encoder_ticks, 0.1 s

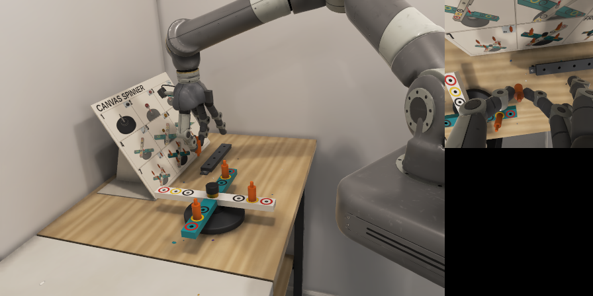R joints 31 59 67 89 145 -86 -42, 664 93 130, 3 -5 -100, 40 -92 6, 13, tips 0 -19 175, 30 99 175, 0 17 178, -30 99 175. Torso joints 760. Base. Camera -154 606 508, 74 -55 -39, -61 -79 -6
2400,2716,2811,3061,3702,1074,1574,13,0,-19,175,30,99,175,0,17,178,-30,99,175,760,0,0,2048

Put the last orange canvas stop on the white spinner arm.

2367,2693,2822,3121,3705,1095,1621,0,0,-5,170,30,99,175,0,-4,168,-30,99,175,759,0,0,2048
